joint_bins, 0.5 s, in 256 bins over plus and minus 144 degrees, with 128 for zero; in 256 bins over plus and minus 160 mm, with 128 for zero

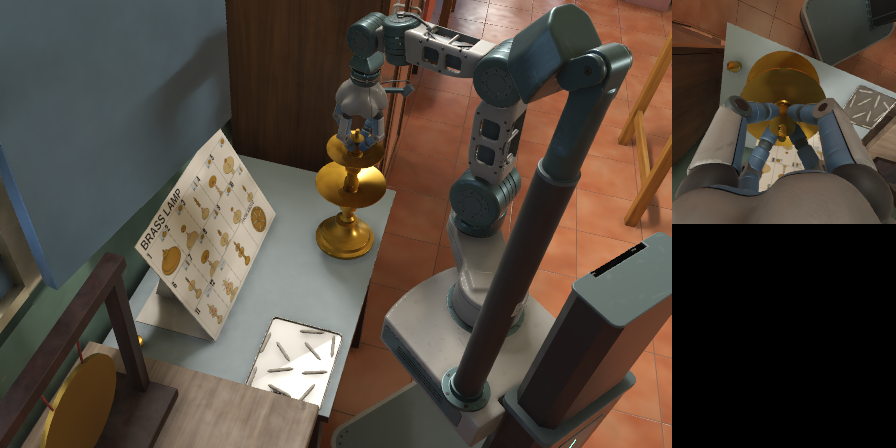R joints 29 -49 -2 107 -1 75 -86, 499 26 325, 0 0 -100, -28 96 0, 22, tips 0 -22 157, 19 0 157, 0 19 157, -21 0 157. Torso joints 571. Base. Camera -376 748 1217, 55 -43 -72, -56 -83 7

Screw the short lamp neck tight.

123 135 126 130 129 128 180 9 128 130 127 125 128 125 128 125 126 131 128 126 128 128 128 128
